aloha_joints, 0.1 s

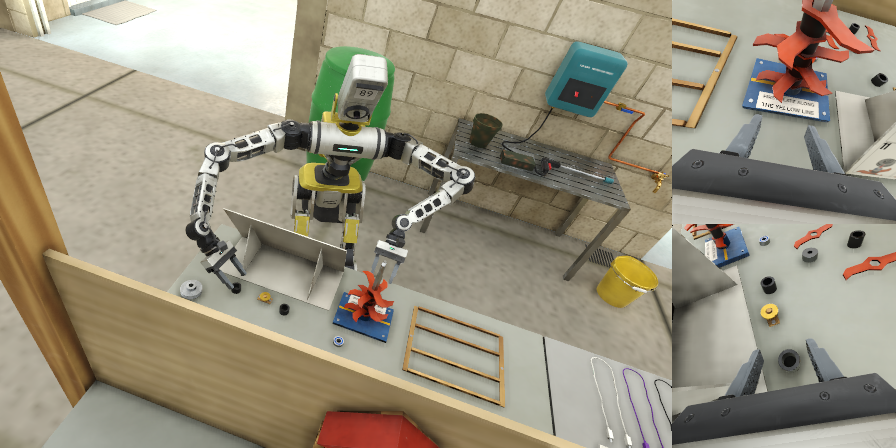R joints 77 64 -98 62 -35 55 -86, 545 -384 57, 39 62 -68, 84 -54 0, 60. L joints 97 44 -119 110 -145 38 75, 537 120 86, 66 -31 -68, -43 -90 0, 60. Torso joints 352. Base. Camera 1456 -336 1169, -72 19 -66, 10 98 18
[1.688, 0.763, -2.085, 1.925, -2.533, 0.661, 1.308, 0.55, 1.340, 1.115, -1.713, 1.077, -0.603, 0.953, -1.493, 0.55, 0.352, 0.000, 0.000, 0.000]

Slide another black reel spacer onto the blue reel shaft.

[1.688, 0.763, -2.085, 1.926, -2.533, 0.661, 1.308, 0.55, 1.303, 1.096, -1.702, 1.043, -0.583, 0.949, -1.529, 0.55, 0.352, 0.000, 0.000, 0.000]
